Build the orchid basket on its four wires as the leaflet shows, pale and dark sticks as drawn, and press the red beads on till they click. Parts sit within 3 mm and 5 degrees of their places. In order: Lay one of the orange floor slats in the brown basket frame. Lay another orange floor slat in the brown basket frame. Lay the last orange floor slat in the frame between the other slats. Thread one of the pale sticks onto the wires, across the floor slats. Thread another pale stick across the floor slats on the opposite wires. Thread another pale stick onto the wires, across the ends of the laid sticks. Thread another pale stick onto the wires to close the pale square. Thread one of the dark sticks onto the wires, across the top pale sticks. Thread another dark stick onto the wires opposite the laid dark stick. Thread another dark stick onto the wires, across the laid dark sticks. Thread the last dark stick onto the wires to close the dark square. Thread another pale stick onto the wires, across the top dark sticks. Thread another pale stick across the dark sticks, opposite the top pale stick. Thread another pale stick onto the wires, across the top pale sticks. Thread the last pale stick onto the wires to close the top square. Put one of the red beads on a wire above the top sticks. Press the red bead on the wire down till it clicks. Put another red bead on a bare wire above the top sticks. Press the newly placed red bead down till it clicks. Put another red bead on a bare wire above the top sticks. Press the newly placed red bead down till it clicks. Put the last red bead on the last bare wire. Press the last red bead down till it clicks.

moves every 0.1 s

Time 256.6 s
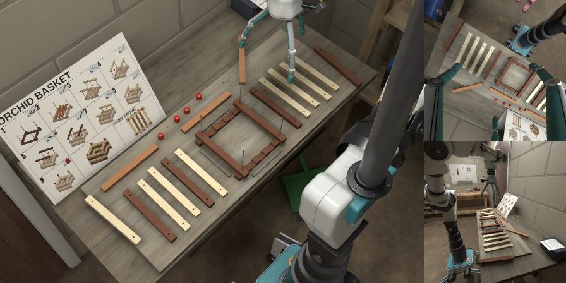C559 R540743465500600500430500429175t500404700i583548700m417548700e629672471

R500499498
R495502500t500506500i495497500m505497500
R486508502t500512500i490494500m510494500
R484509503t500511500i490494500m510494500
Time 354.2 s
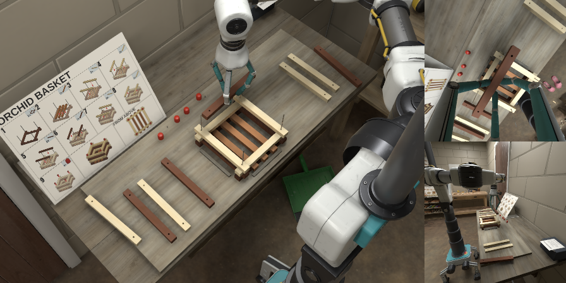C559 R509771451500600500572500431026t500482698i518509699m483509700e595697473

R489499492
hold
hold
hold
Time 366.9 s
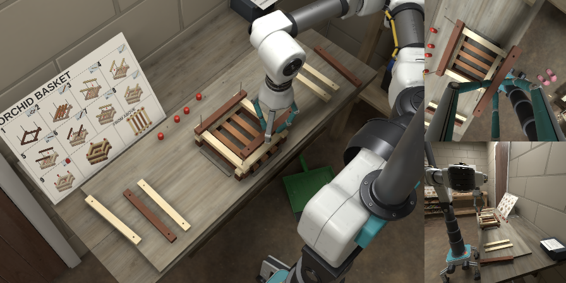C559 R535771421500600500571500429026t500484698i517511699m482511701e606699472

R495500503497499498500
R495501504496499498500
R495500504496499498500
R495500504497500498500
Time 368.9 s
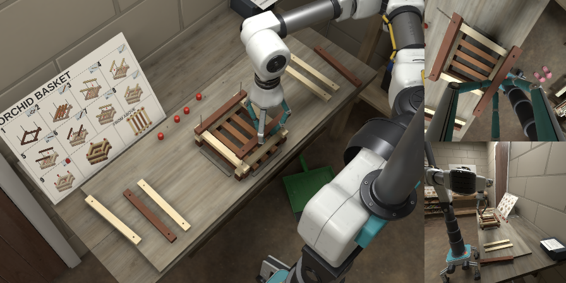C559 R532779424504600492571492430026t500484698i517511699m482511701e606702472

R500528498
R500531498
R500528498
R500521499
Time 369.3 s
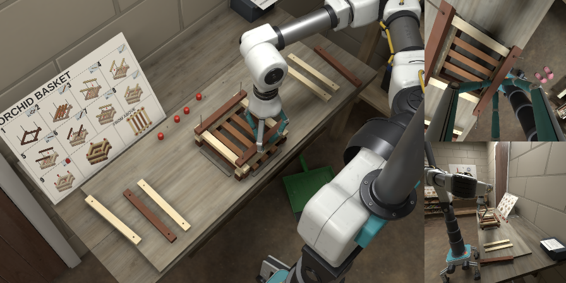C559 R532790424504600492571492430026t500484698i517511699m482511701e606707472

R500514499
R500507499
hold
hold
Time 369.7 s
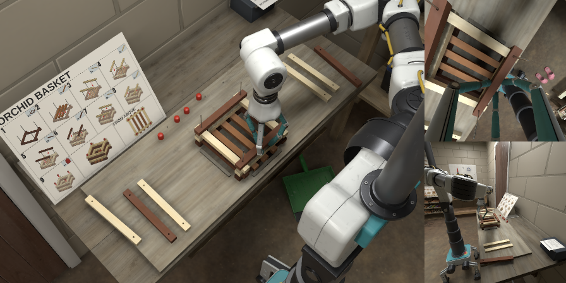C559 R532793425504600492571492430026t500484698i517511699m482511701e606708472

hold
Rt500512496i500499500m500499499
Rt500504499
R500499498t500499500i500499500m500499500
Rt500497500i501498499m499498500
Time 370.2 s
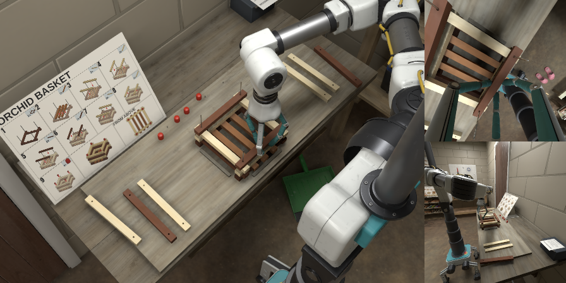C559 R532793425504600492571492430028t500483698i518514700m481513700e606708472

R501498497t500498500i502499500m498499500
R502496496t500498500i503500500m498500500
R502490496t500495500i505502500m494503500
R501483497500499500500t500492501i505502500m495502500
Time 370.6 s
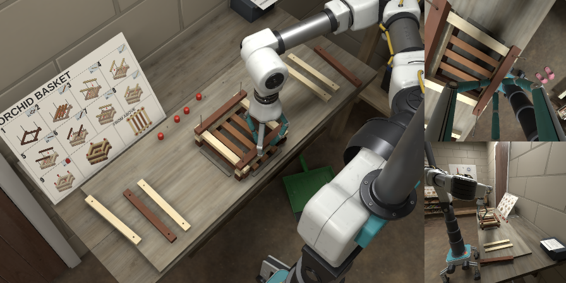C559 R532791424504600492571492430035t500479698i521513700m478513701e606708472

R496469496500496500500t500494501i502501500m497501499
R490457493500491500500m500499499e489481503
R479453487500484501500i500499500e472479503
R468459480501478501500
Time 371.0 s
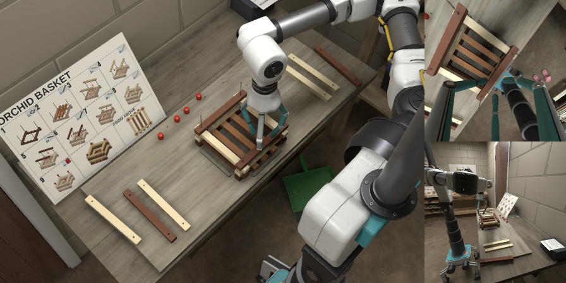C559 R529778422504600493578492438042t500473699i523514700m476514700e601702473

R454472473501473501500
R443484467501470502500
R438494463500468502500
R436500462500467502500
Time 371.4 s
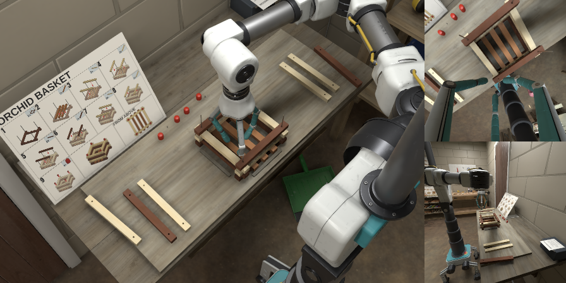C559 R511771412505600495595494469042t500473699i524514700m476514700e575700471

R436503462501467502500e430500479
R436505462501467503500
R437507463501468503500
R437511463500468503500
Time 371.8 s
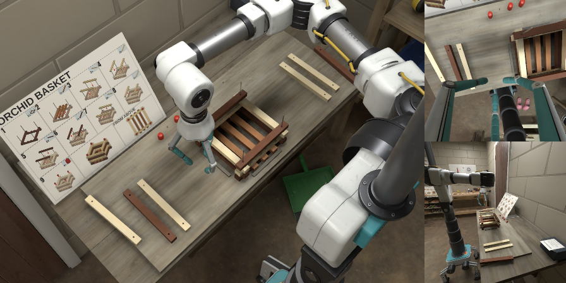C559 R487773399504600498599496510042t500473699i524514700m476514700e548700461

R438516464500467503500
R440522465500467503500
R445531468501467503500
R452540471501469503500
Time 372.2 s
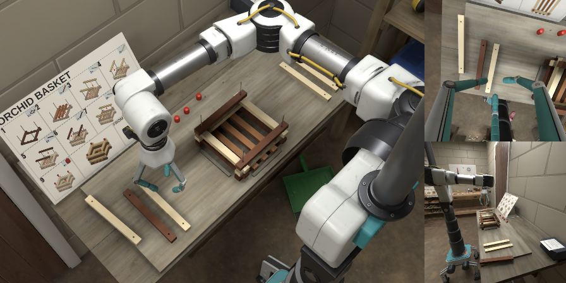C559 R465781386503600499587498549042t500473699i524514700m476514700e529704446

R464547478501475503500
R477549486500482503500
R489541493500489503500
R496529497500495502500
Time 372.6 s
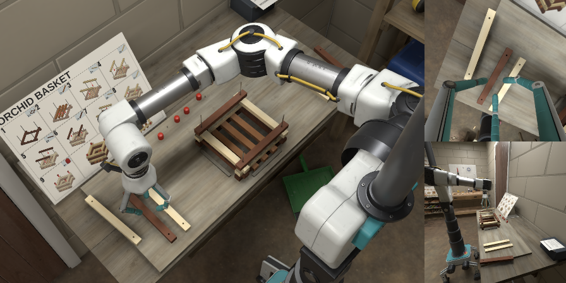C559 R455798380501600500571499570042t500473699i524514700m476514700e522712437

R499515499
hold
hold
hold
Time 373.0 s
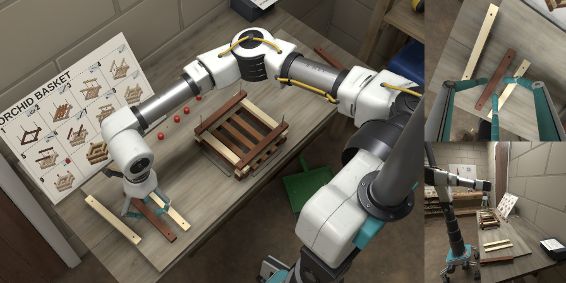C559 R454802380500600500571500571042t500473699i524514700m476514700e522714436

hold
hold
R501505498
R503512498
R503517498
